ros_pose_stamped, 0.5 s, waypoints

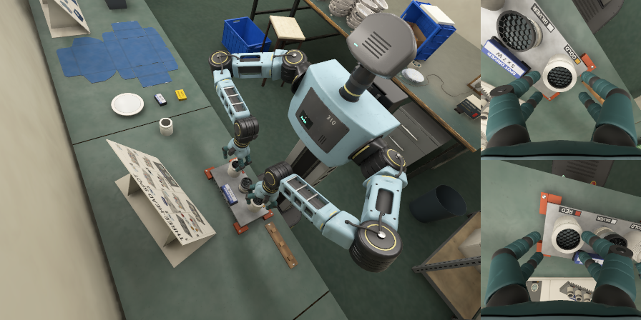R 345 -100 119, 0 0 -100, -21 98 0, 58, tips 18 -37 131, 19 38 131, -19 37 131, -19 -37 131. L 344 95 117, 1 0 -100, -73 68 0, 59, tips 19 37 131, 19 -38 132, -19 -38 131, -19 38 131. Base. Camera 720 264 944, -40 -36 -84, -85 50 19
right_pose: {position: {x: 0.3446, y: -0.0998, z: 0.1186}, orientation: {x: -0.107, y: 0.994, z: 0.002, w: 0.001}}
right_gripper: {position: 0.0585}
right_thumb: {thumb_x: 0.0182, thumb_y: -0.0372, thumb_z: 0.1313}
right_index: {index_x: 0.0186, index_y: 0.0375, index_z: 0.1309}
right_middle: {middle_x: -0.0186, middle_y: 0.0370, middle_z: 0.1308}
right_ring: {ring_x: -0.0186, ring_y: -0.0373, ring_z: 0.1309}
left_pose: {position: {x: 0.3439, y: 0.0949, z: 0.1166}, orientation: {x: -0.400, y: 0.917, z: -0.001, w: 0.003}}
left_gripper: {position: 0.0585}
left_thumb: {thumb_x: 0.0188, thumb_y: 0.0371, thumb_z: 0.1310}
left_index: {index_x: 0.0186, index_y: -0.0376, index_z: 0.1315}
left_middle: {middle_x: -0.0186, middle_y: -0.0377, middle_z: 0.1310}
left_ring: {ring_x: -0.0186, ring_y: 0.0376, ring_z: 0.1312}
base: {forward: 0.0000, left: 0.0000, turn_left: 0.000}

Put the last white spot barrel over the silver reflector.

right_pose: {position: {x: 0.4074, y: -0.2179, z: 0.1286}, orientation: {x: -0.393, y: 0.919, z: 0.001, w: 0.000}}
right_gripper: {position: 0.0587}
right_thumb: {thumb_x: 0.0182, thumb_y: -0.0371, thumb_z: 0.1314}
right_index: {index_x: 0.0186, index_y: 0.0373, index_z: 0.1309}
right_middle: {middle_x: -0.0186, middle_y: 0.0374, middle_z: 0.1309}
right_ring: {ring_x: -0.0186, ring_y: -0.0371, ring_z: 0.1310}
left_pose: {position: {x: 0.3813, y: 0.1729, z: 0.0874}, orientation: {x: -0.418, y: 0.909, z: 0.001, w: 0.002}}
left_gripper: {position: 0.0582}
left_thumb: {thumb_x: 0.0188, thumb_y: 0.0377, thumb_z: 0.1313}
left_index: {index_x: 0.0186, index_y: -0.0375, index_z: 0.1316}
left_middle: {middle_x: -0.0186, middle_y: -0.0376, middle_z: 0.1310}
left_ring: {ring_x: -0.0186, ring_y: 0.0378, ring_z: 0.1311}
base: {forward: -0.0001, left: 0.0000, turn_left: 0.000}
